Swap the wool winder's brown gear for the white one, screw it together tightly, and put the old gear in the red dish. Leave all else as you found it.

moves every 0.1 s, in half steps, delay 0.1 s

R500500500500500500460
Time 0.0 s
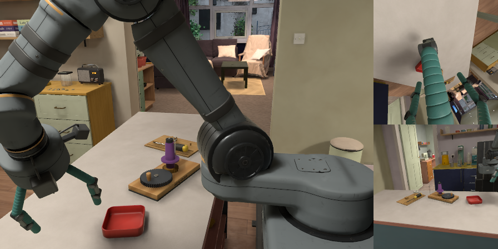C519 R431591387497587549400496501128e479489358

R502498499498504501460
R505494496499510503460
R509488490496518506460
R514484486494528507462
R516480485492534507500
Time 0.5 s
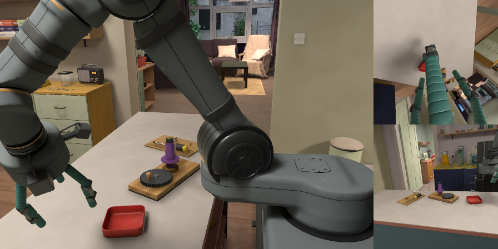C519 R432589385499588547401493511099e480488358

R518480485492536507500
R518480485493536509500
R517480483493536509500
R517478483492534507500
R515478483492534507500
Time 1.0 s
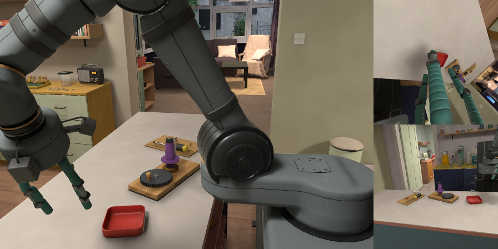C519 R437583381507591540411488544074e483486358

R516480485492536507500
R517480483492536507500
R517480483493534509500
R517480483493534509500
R516480485492536507500
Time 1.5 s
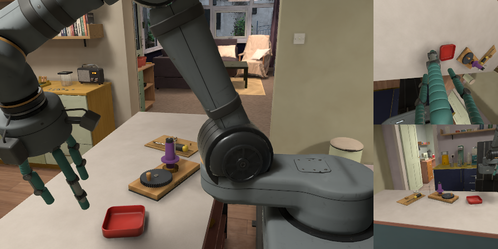C519 R441578376510595531431485571074e487484359

R515480483492536507500
R515480483492534507500
R517480483492534507500
R515480483493536509500
R515480483493536509500
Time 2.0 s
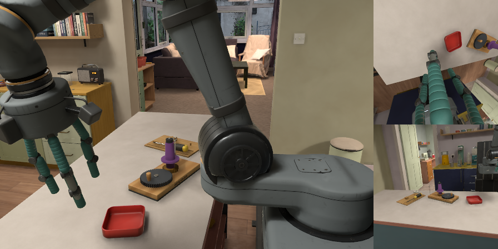C519 R445572372511597520459486590074e493482360

R515478483492534507500
R515478483492534507500
R515480483492536507500
R515480483492536507500
R515480483492534507500
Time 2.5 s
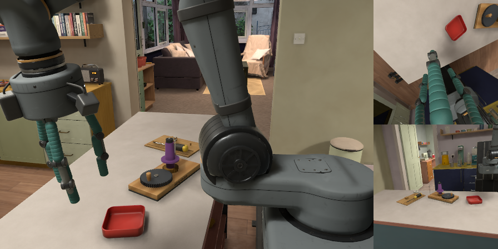C519 R449566367508599510493491599074e500480361

R515480483492534507500
R515480483493534509500
R515478483495534508500
R512482487494530507500
R509488490495522504500
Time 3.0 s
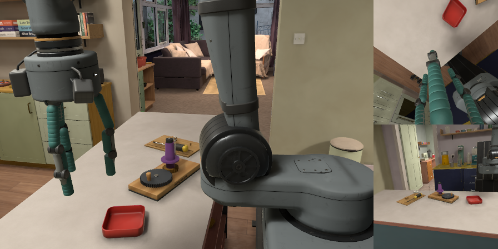C519 R453560363502600502525497597074e510478361

R505494496496512501500
hold
R500500500
hold
hold
B500498500
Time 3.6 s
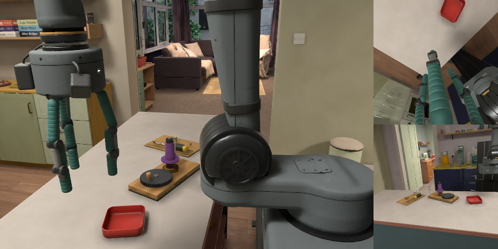C519 R454559362500600500533500594074e513478360

B500493498
B500485496
B499477494
B499470493
B500464492
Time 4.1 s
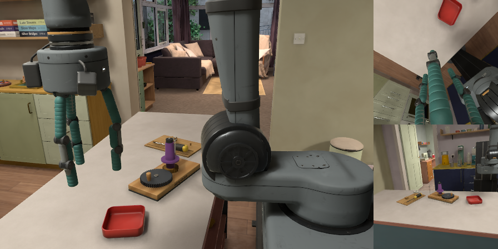C519 R455559368501600500534500594074e514478367

B500457490
B500451488
B501446487
B501442486
B501437485
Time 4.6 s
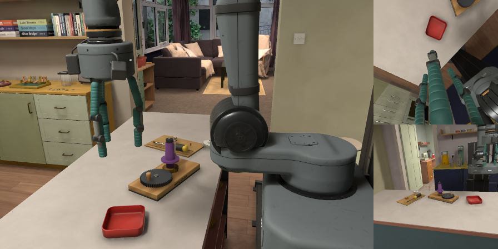C519 R461559397500600500538500593074e520478392

B503434484
B504432483
B504429483
B506428483
B507428483
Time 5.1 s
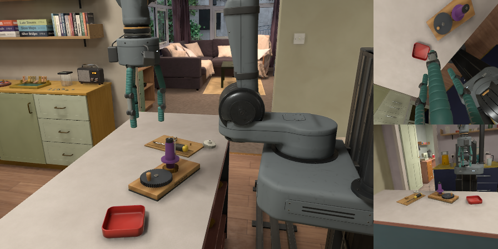C519 R470559439501600500543500590074e528478431

B507429482
B508430483
B509432484
B509436484
B509439485
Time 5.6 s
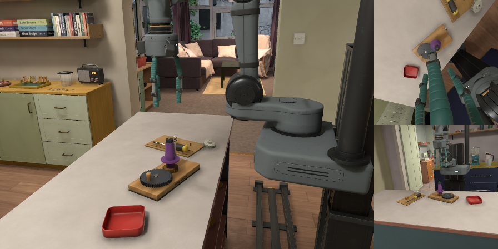C519 R480559484500600500549500587074e538478472

B510443486
B510448487
B509454489
B508460490
B507467492
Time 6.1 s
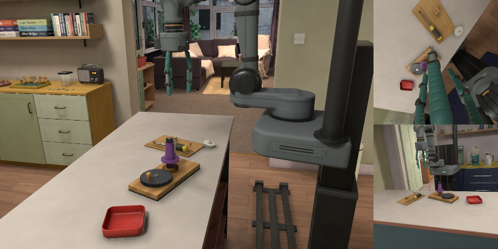C519 R488559520500600499553500585074e545478505

B506474494
B504480495
B502487497
hold
hold
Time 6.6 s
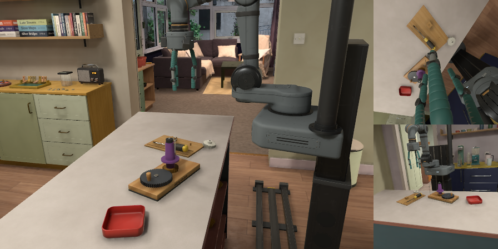C519 R492559535500600499555500583074e549478519

hold
hold
hold
hold
hold
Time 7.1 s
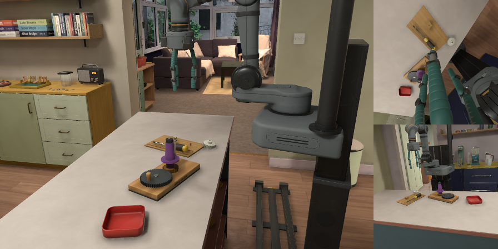C519 R492559535500600500555500584074e549478519

hold
R500508500e500508500
R500524500e500524500
R500538500e500538500
R500548500e500542500
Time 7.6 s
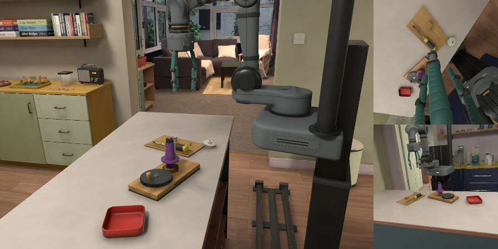C519 R492561535500600500555500583074e549480519

R500552500e498542501
R500548500e500542500
R500542500e500542500
R500538500e502542499
R500530500e502542499
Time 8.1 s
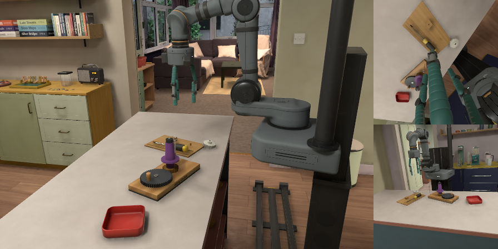C519 R492575535501600500555500583074e549492519

Re502528499
hold
R500500500
hold
hold
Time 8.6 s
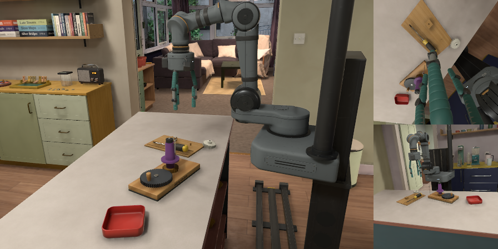C519 R492578535500600500555500583074e549497519

R499512503
R497528503
R494554507
R492576507
R491594510
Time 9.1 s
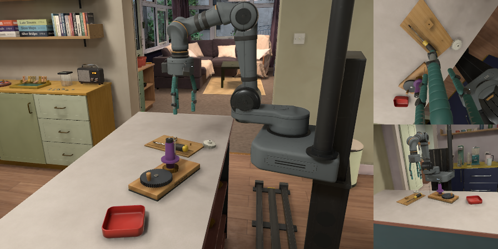C519 R491585536501600500555500583074e547498519

R489600511
R489596511501502502500
R493586509
R495562504
R498536501
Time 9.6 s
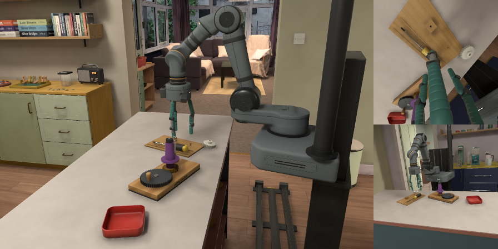C519 R489610538501600500556500583074e534500523

R500516500
hold
hold
R500500500
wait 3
R500510500
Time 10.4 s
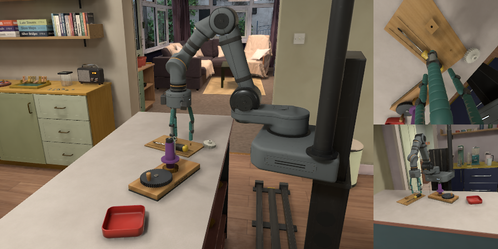C519 R489615538500600500556500583074e531501524

R500520500
R501532502497500499500
R501538502
R501534502
R500524500
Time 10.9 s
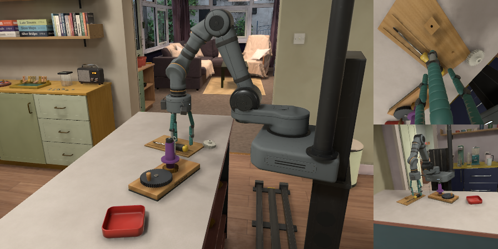C519 R489621539501600499556500583074e526503526

hold
R500502500
hold
R500500500500500500460
R500500500500500500460
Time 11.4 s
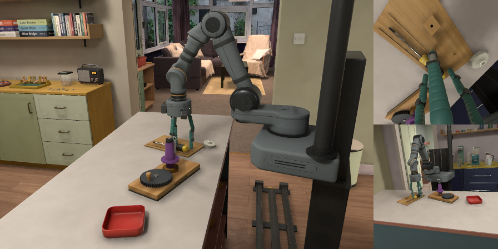C519 R489624539501600499556501583074e524504527

R500500500500500500460
R500500500500500500460
R500500500500500500460
R500500500500500500460
R500500500500500500460
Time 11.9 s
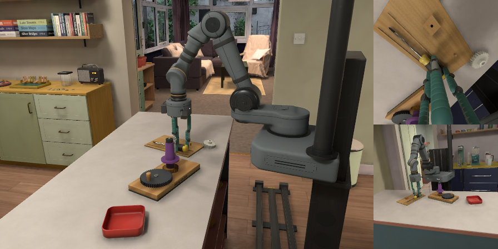C519 R489624539501600499556501583041e524504527

R500500500500500500490
R500500500500500500490
R500500500500500500490
hold
hold
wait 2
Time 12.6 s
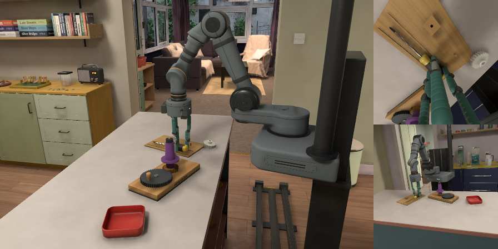C519 R489624539501600499556501583040e524504527

R500488500
R500472500
R500452496
R502442493
R500448489496504500500
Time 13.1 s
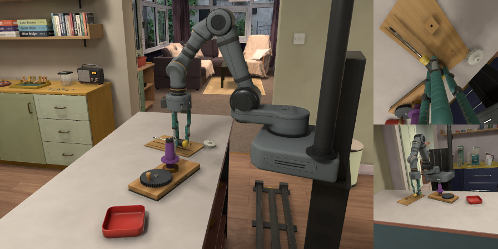C519 R489617538500600499556501583040e528502526

R501458487489510500500
R499460481482516498500
R499456475476520499500
R500454468471524498500
R500454466470524499500
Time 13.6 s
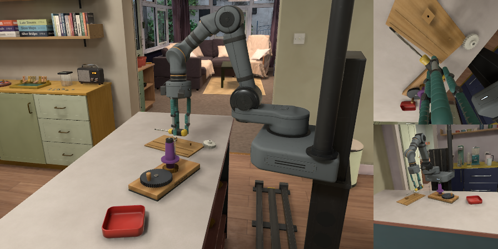C519 R489604533500599485566512574040e536500525

R499454464470524499500
R499454464471524498500
R499452464471524498500
R497452465471524498500
R497452465471524498500
